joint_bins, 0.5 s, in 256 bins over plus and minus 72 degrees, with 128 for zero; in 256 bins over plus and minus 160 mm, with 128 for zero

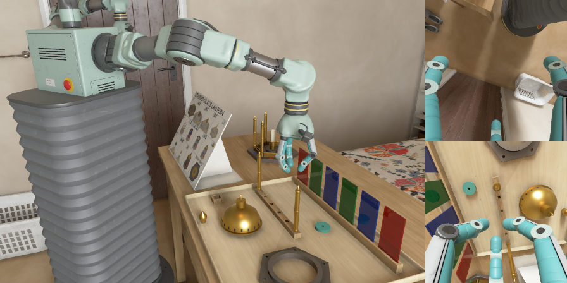R joints 65 114 -94 73 -94 80 14, 98 -766 974, 0 1 -100, -15 99 1, 24, tips 0 -20 146, 17 10 146, -18 10 147. L joints 117 43 -91 114 -106 120 -137, 410 189 1204, 0 0 -100, -98 -22 0, 142, tips 0 82 147, 71 -41 147, -71 -41 147. Torso joints 436. Base. Camera -714 -1067 1371, 77 53 -35, 56 -83 -4

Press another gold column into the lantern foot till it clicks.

132 126 117 114 136 125 115 44 128 128 128 128 128 128 128 128 128 128 128 128 128 128 128 128 255 128 128 128 128 128 128 128 128 128 128 128 128 128
